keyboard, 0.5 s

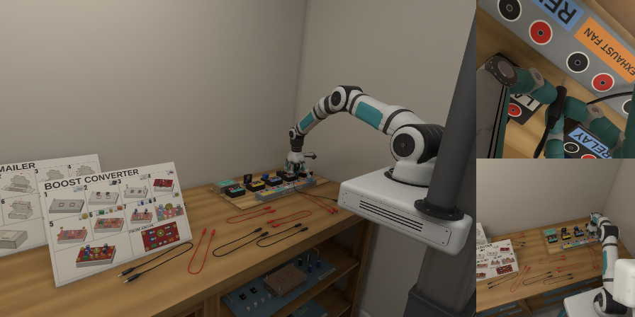R 354 498 1424, 9 99 13, -93 13 -34, 9, tips 0 -12 132, 101 -33 138, 7 11 133, -8 10 132, -102 -33 138. Base. Camera 570, 1 28 96, 100 -4 0

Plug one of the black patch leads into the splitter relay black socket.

> d67 f2 w37 k3 q6 j4 x4
